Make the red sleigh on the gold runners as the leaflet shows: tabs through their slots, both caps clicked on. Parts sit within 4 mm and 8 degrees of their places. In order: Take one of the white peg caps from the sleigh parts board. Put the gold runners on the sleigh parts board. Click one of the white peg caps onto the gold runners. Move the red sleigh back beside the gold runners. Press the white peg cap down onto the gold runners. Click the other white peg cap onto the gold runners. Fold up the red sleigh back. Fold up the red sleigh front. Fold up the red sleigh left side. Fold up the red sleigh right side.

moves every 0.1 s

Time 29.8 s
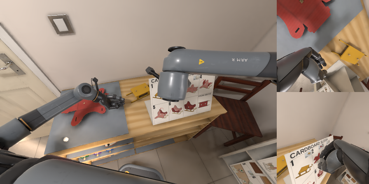C550 R539591333494594534580484558013t516532624i525562624m506561624r486543556e606534283 L476632346597517515517402503019t516470622i525434626m506436625r487460562e386586265 E510550

L500508529499482504500i501490500m500489501r500500506
L500508528498482504500t500504500m500495500
L500508529498482504500m500499500
L501509528499482504500t501500501i500500499
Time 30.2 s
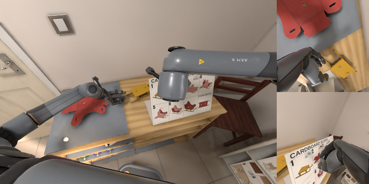C550 R539591333494594534580484558013t516532624i525562624m506561624r486543556e606534283 L476636359589523540520403510032t516478622i526428625m506429625r487459566e388587271 E510550

L502513526499483504500t501499501i500501500
L504517521498484504500
L504516513499489503500
L504512505500494501500i500501499m500501499
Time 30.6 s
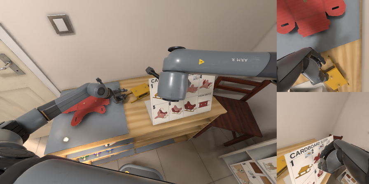C550 R539591333494594534580484558013t516532624i525562624m506561624r486543556e606534283 L477643367579527556522404516031t516477623i526429625m506429625r487459567e392589277 E510550

L502507501500497501500t500499500
L500503500i500501500
hold
hold
hold
